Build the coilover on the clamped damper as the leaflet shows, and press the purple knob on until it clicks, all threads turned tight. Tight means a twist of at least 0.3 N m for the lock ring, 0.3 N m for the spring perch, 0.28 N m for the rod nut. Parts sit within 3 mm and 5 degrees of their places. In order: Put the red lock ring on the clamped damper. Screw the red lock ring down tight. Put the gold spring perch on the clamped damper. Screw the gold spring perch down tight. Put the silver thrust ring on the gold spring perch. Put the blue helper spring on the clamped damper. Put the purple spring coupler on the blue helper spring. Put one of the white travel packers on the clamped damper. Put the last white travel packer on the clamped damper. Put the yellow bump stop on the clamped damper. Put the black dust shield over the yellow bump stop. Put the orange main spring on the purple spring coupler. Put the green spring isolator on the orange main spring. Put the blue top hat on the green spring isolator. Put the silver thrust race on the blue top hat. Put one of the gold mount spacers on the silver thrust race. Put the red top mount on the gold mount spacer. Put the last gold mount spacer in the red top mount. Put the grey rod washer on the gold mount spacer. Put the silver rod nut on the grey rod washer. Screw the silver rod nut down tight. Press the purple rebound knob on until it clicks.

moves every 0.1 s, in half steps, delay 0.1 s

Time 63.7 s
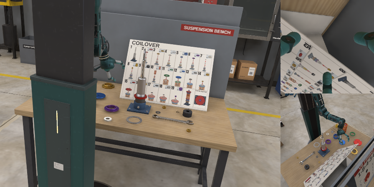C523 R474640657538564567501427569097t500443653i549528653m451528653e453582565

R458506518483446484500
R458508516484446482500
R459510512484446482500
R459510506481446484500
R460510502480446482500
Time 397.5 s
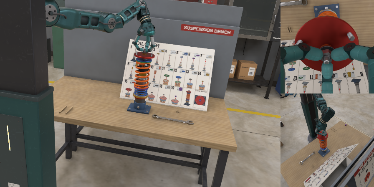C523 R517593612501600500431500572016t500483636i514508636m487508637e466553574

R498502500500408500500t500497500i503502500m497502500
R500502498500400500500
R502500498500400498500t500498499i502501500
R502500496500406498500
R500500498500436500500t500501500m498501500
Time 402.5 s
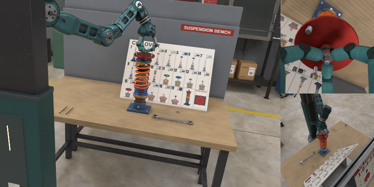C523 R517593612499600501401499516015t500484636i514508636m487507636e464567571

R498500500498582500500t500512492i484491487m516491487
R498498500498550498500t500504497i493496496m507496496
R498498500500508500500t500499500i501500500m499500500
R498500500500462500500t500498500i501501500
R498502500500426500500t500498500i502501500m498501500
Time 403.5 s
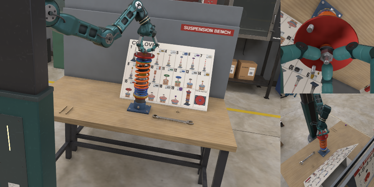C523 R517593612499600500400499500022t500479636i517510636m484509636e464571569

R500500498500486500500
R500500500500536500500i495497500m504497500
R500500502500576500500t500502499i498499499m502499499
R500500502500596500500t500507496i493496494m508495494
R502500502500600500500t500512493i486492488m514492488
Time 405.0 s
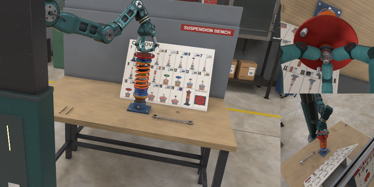C523 R517593612499600500403499523020t500479636i515509636m486508637e464567571

R500500498500430498500t500506501i500500501m504497500
hold
R500500500502524500500t500506500m505497500
R500500500502568500500t500500499i498499499m501499499
R500500500500592502500t500506495i490494493m509495492
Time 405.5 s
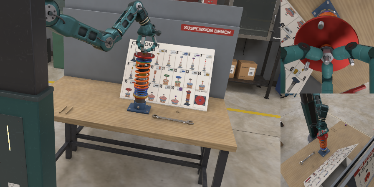C523 R517593612500600500402500481017t500483637i516509637m487507637e465573567

R500502500498598502500t500512490i483490486m516491485
R500500500498594500500t500515489i481489484m519489482
R500498500500590498500
R498498500500574498500
R498498498500540500500
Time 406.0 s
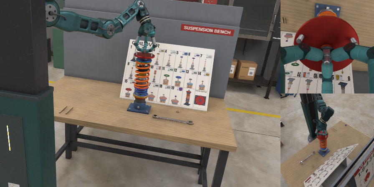C523 R518594612500600501421499561014t500484636i514508635m488507636e465558573

hold
hold
R498498500500494500500t500513491i484491488m517490486
R498498500500484500500t500505497i493496496m508495495
R498498500500452500500t500499500i500500501m500500501
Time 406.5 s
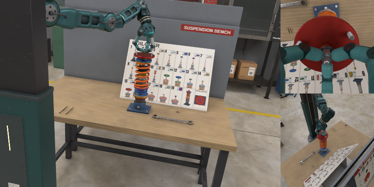C523 R518593612500600500433500574014t500484636i514508635m488507636e466552574

R498500500500422500500i501501500m499501500
R498502498500406500500t500498500i502501500m498501500
R498502498500400500500t500497500i503502499m497502499
R500502498500398500500t500496500m497502500
R500502498502406498500t500500501i498499501m500500499
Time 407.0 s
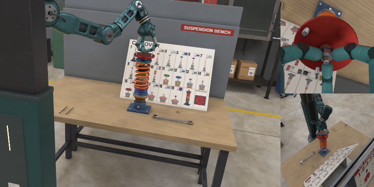C523 R517593612499600500401499517018t500481636i515509636m486508636e464568570

R500500500502446498500m500500501
R500500500502492500500t500501500
R500500502500542500500
R500500502500578500500t500505497i494497496m506497496
R500500504500596500500t500509495i490494492m511494492
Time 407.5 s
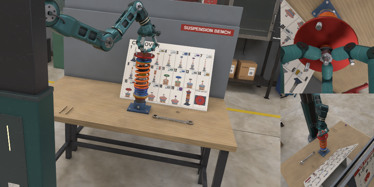C523 R517593611500600500401500487019t500480637i514508637m485509637e464573568

R500500504500600500500t500512493i486492488m515492488
R502502502500594500500t500513492i484491487m515491488
R502502500498586500500m514492489
R500502500498556500500t500505497i493496495m506496496
R500502500500518500500t500499500i500500501m499500500
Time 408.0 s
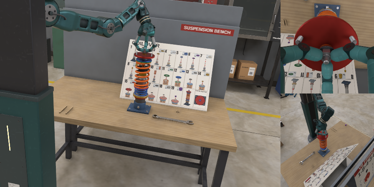C523 R517593612500600501425499566014t500483635i513508636m488507635e465556574

R500502500500472500500t500498500i501501500
R498502500500432500500t500497500i502501500m498501500
R498504500500408500500t500496500i503502500m497502500
R500502498500400500500
R502500498500398500500
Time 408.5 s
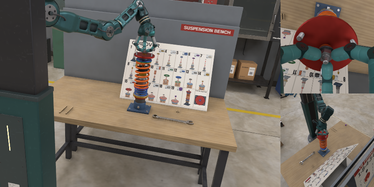C523 R517593612500600501408499540019t500480635i515508636m486508635e464564572

R502500498500402498500t500502501i500500501m499500501
R500500498500434498500t500506501i496498500m503498501
R500500498502476500500
R500498500502528500500t500505500i496497500
R500500502500570500500t500499500i501500500
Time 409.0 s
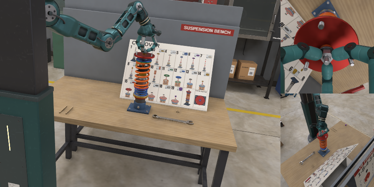C523 R517593612500600500403500475016t500483636i514508636m486508636e465574567

R498500502500592500500t500504497i494497496m506497496
R498502502500600500500t500510493i486492489m513493490
R500502502500596500500t500516489i480488483m518489484
R500500502498588500500m518489484
R500500500498568500500t500509495i489493492m511494492
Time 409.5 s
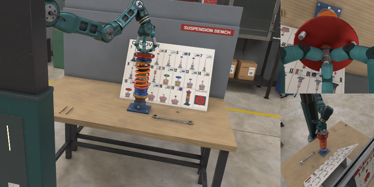C523 R517593612500600501413499549014t500483636i513508636m488507636e465562572

R500500500498530500500t500500499i499499499m501499499
R500500500500484500500t500498500i501501500m499500500
R498500500500442500500t500498500i502501500m498501500
R498502500500414500500t500497500i503502500m497502500
R500502500500402500500t500497500i503502500m497502500
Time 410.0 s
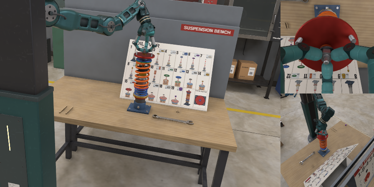C523 R517593612500600500419500559016t500482636i514508636m487508636e465559573

R500502500500400500500t500497500
R500500498500400500500
R500500498502422498500t500506500i496498500m503498501
Rt500506500
R500500498500512500500
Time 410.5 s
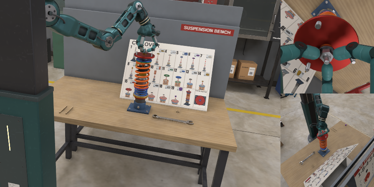C523 R517594612500600500402500478022t500479636i516509636m484509636e465574567

R500500500500558502500t500499500i501500500m504498500
R500500502500588502500t500502499i497498498m504498498
R500500502500598500500t500509494i489494492m511494491
R500500502498598500500t500515490i482489485m517490485
R500500502498590500500t500516488i480489483m519489482
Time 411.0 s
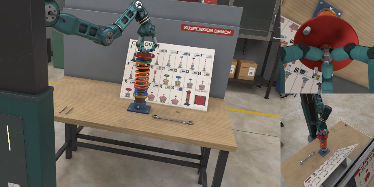C523 R517594612499600501404499529015t500483636i513508636m488507636e464567571

R500498500500578498500m519489483
R500498500500548498500t500515489
hold
hold
hold
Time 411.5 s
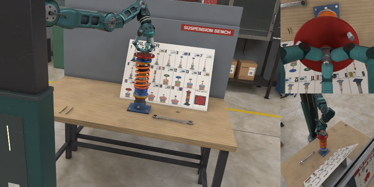C523 R517594612500600500433500575014t500483636i513508636m488507636e466552574

hold
R498498500
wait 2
Rt500511492i486491489m514492488
Rt500503498i495497497m504497497
Rt500499500i501500500m499500500
R498498500t500498500i501501500m499501500
Rt500498500i502501500m498501500
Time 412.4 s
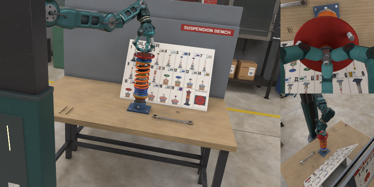C523 R517593612500600500433500574015t500483636i513508636m488507636e466552574

Rt500497500i503502500m498501500
Rt500497500i503502500m497502500
Rm497502500
Rt500499500i502501500m497502500
Rt500501500
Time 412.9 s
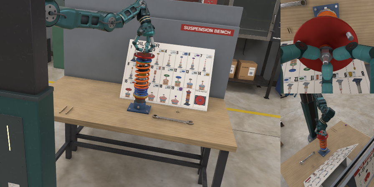C523 R517593612500600500433500574023t500479637i517510636m484509636e466552574

Rt500501500
hold
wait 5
R500500500500488500500
R500500500500472500500
R500502498500452500500
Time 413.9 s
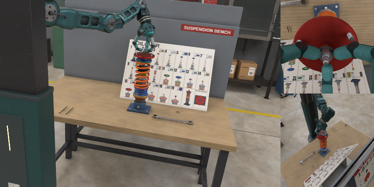C523 R517593612500600500429500570025t500479637i518510636m482510637e466553574

R500502500500436500500
R500502498500426500500
R500500498500422500500
R498500498500422500500
R500500498500424500500
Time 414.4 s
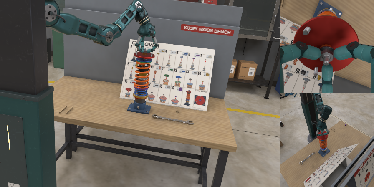C523 R517594612500600500401500515025t500479637i518510636m482510637e464568571

R500500498500438500500
R500500500500456498500t500503500i498499501m503499500
R500500500500476500500t500505500i496498501m504497500
Rt500505500i496498500
Rt500499500i495497500m505497500
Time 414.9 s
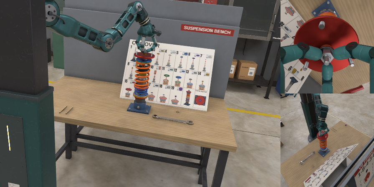C523 R517594612500600500404500473019t500482637i516509637m485509637e465574567

Ri495497500m505497500
Rt500500499i499500499m500500499
Rt500509495i490494492m509495492
Rt500517489i481489482m518489482
R500500500500502500500t500520485i476486476m524486477
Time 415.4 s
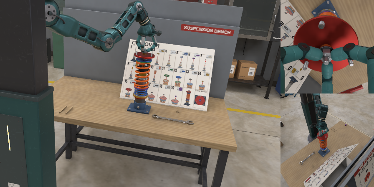C523 R517593612500600500404500473014t500483636i513507636m488507635e465574566

R500500500500510500500i476486476
R500500500500520500500t500517488i479488481m520488482
R500502500500526500500t500515489i481489483m519489484
R500502500500526500500t500517487i479488480m521488481
R500502500500524500500t500519485i477487477m523487478
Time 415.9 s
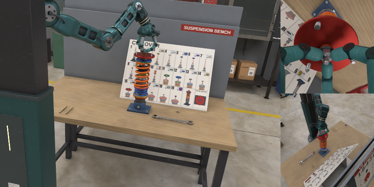C523 R517593612500600500401500487014t500483636i513507636m488507636e464573567

R500502500500522500500i476486476m524487477
R500502500500518500500
R500502500500514500500
hold
hold
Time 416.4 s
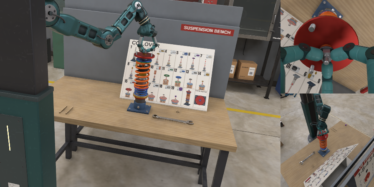C523 R517593612500600501400500503014t500484636i513507636m488507636e464571569

Rt500515489i480489483m519489484
Rt500506496i492496495m507496495
Rt500499500i500500501m500500501
Rt500498500i501501500m499501500
R500502500t500497500i502501500m498501500
Rt500497500i503502500m497501500
Rt500496500i504502500m496502500
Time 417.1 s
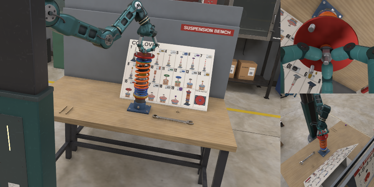C523 R517593612500600501400500504017t500481636i514508637m487508636e464571569

Rt500498500
Rm497502500
Rt500501500
hold
hold
R500500500500484500500
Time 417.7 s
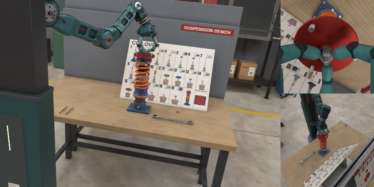C523 R517594612500600501400500504024t500479636i518510637m482510636e464571569

R500500500500466500500
R500500500500458500500
R500500498500460500500t500503501i497498500m502499501
Rt500505501i495497500m504498501
R500500500500502500500t500505500m504498500
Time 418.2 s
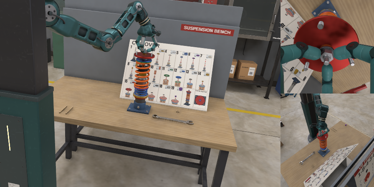C523 R517594611500600500403500475022t500481637i516509637m483510637e465574567

R498500502500542502500t500500499i495497500m505497500
R498500502500578502500t500500499i499499499m501499499
R498500502500596500500t500506496i492495494m508496495
R500500504500600498500t500513492i485491487m514492488
R500500502498596500500t500517488i481489482m519489483
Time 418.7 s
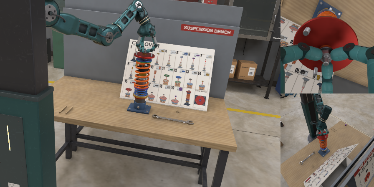C523 R517594612500600501405499530016t500482636i513508636m487508636e464568570

R500500502498590500500
R500500500498560500500
R500500500500526500500
Rt500516489
hold
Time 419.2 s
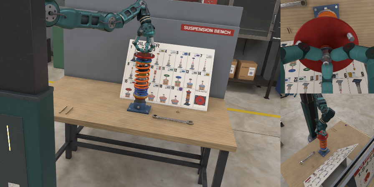C523 R517594612500600500433500574015t500483636i513508636m487508636e466552574

Rt500514490i483489485m516490486
Rt500506496i492495494m507496495
Rt500499500i500500501m500500501
Ri501501500m499501500
Rt500498500i502501500m498501500
Rt500497500i502501500m497502500
Rt500496500i503502500m497502500
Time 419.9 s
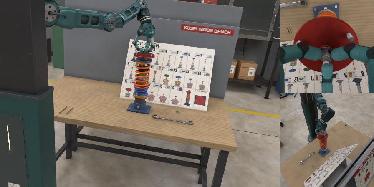C523 R517593612500600501433500574018t500481637i514508637m486508636e466551574

hold
Rt500499500i503502500m498501500
Rt500501500
hold
hold
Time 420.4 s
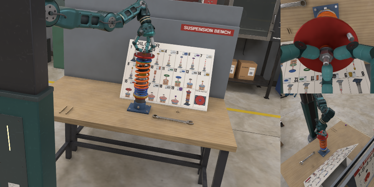C523 R517594612500600500433500574026t500478637i518510637m482510637e466551574

R500500500500486500500t500501500
R498500500500472500500
R498500500500466500500
R500500500500468498500
R500500500500478500500
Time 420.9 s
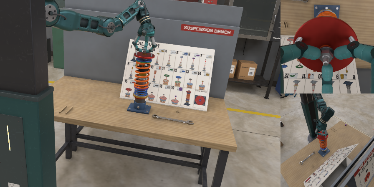C523 R517593612500600500420500560025t500479637i518511637m482510637e465557574

R500500500500492500500
hold
Rt500503500i497498500m503499500
Rt500505500i495497500m504497500
Rt500505500
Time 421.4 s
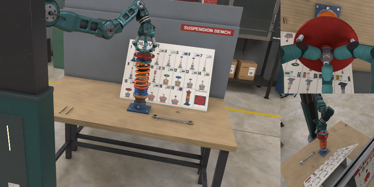C523 R517594612500600500416500555023t500481637i517510637m483510637e465560573

Rt500499500i495497500m505497500
Ri495497500m505497500
Rt500503498i495497497m504497497
Rt500513492i486492487m514492488
Rt500519486i478487477m522488478
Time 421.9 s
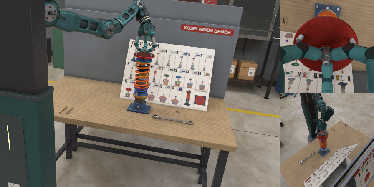C523 R517593612500600500416500555014t500482636i512507637m488507637e465560573

Rt500520484i476486475m524486475
R500500500500508500500
R500500500500516500500t500520485
R500500500500520500500
R500500500500522500500
R500500500500522500500
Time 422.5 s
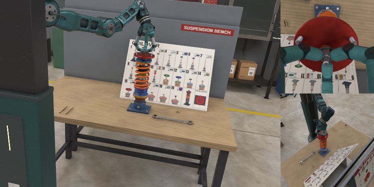C523 R517593612500600500421500562014t500483636i512507637m488507636e465558574

R500500500500520500500
R500500500500518500500
R500500500500514500500
R500500500500510500500
hold
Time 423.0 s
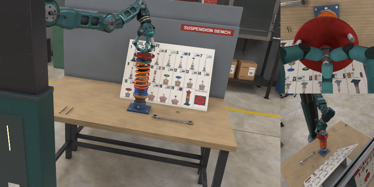C523 R517593612500600500431500572014t500483636i512507637m488507636e466552574

hold
Rt500515489i480489483m519489483
Rt500506497i492496495m508496495
Rt500499500i500500501m500500501
Rt500498500i501501500m499501500
Rt500498500i502501500m498501500
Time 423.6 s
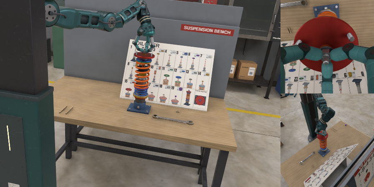C523 R517593612500600500433500574014t500483637i513507637m488507637e466552574

Rt500497500i502501500m497502500
Rt500496500i504502500m496502500
Ri504502500
R498500500t500499500m497502500
Rt500501500
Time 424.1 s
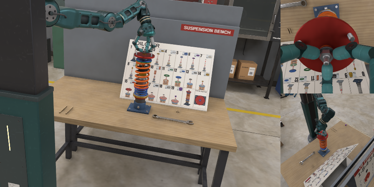C523 R517594612500600500433500574024t500478636i517510637m483510637e466551574

hold
hold
R500498500500494500500i500500499
R500496500500488500500
R500492500500482500500
R500488500500474500500
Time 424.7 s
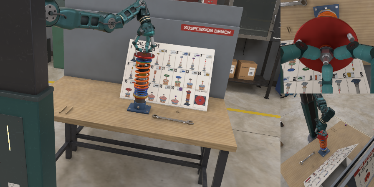C523 R517593612500600500430500571025t500479636i518510636m482511637e466553574

R500486500500468500500
R500488500500466500500
R500486500500466500500
R500486500500466500500
R500486500500466500500
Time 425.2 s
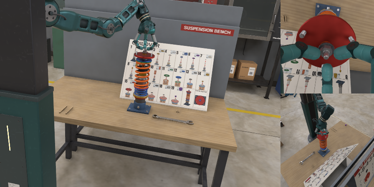C523 R517590612500600500413500549025t500479636i518510636m482511637e465559573

R500486500500466500500
R500486498502466500500
R500488500502470500500
R500492500500478500500
R500494500500486500500
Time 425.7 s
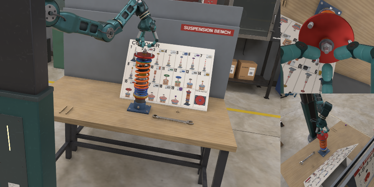C523 R517586612500600501402500520025t500479636i518510636m482511637e465564572

hold
R500498500500498500500
hold
hold
R500508500500490500500
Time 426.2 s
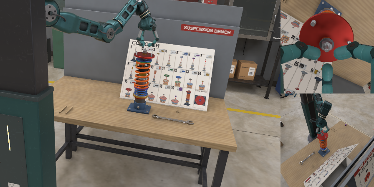C523 R517585612500600500401500514025t500479636i518510636m482511637e465564571

R500516500500478500500
R498528498500464500500
R498534498500456500500
R500532498500460500500
R500522500502472500500t500503500i498499500m503498499
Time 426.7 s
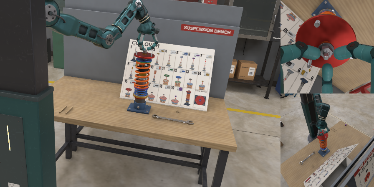C523 R517592612500600500401500486025t500479636i518510636m482511637e465571569

R500510500502484500500t500505500i496498500m505497499
Rt500505500m505497500
Rt500504500i496498500m504498500
Rt500499500i496498500m504498500
Ri499500500m502499500
Rt500507495i491495493m510494493
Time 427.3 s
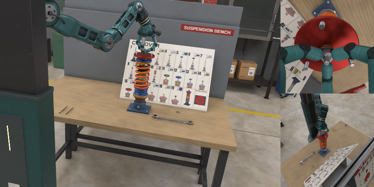C523 R517593612500600501403500476016t500483637i514508637m487508637e465574567

Rt500516489i482490484m518489484
R500502500500502500500t500519486i478487479m522487478
R500502500500510500500t500519486i478487479
R500502500500518500500i477487478m522487477
R500502500500522500500t500519485i477486477m523487476
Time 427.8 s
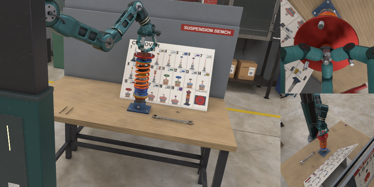C523 R517593612500600501402500478014t500483636i513508636m488507636e465574567

R500502500500524500500t500520484i476486476
R500502500498524500500
R500502500500522500500
R500502500500518502500
R500502500500516502500
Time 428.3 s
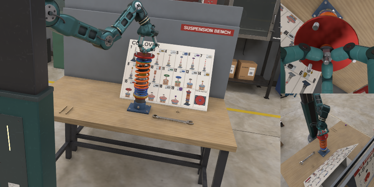C523 R517593612501600501400501496014t500483636i513508636m488507636e464572568

hold
hold
Rt500516489i481488483m519489483
Rt500506497i492495495m507496495
Rt500499500i500500501m500500501
Rt500498500i501501500m499501500
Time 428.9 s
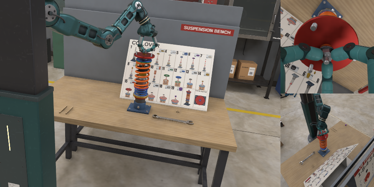C523 R517593612500600501400500501015t500483637i513508636m488507637e464571569

Rt500498500i502501500m498501500
Rt500497500i503502500m497501500
Rt500496500i504502500m496502500
hold
Rt500499500m497502500
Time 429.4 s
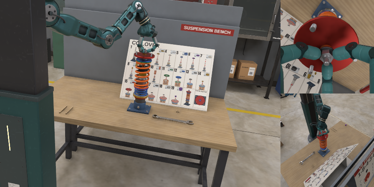C523 R517594612500600500400500503022t500479637i517510636m485509637e464571569

hold
Rt500501500
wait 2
R498490500500506500500
R498476500500512500500t500498500i502501500m498501500
R494462495500514496500t500494500i506503500m494503500
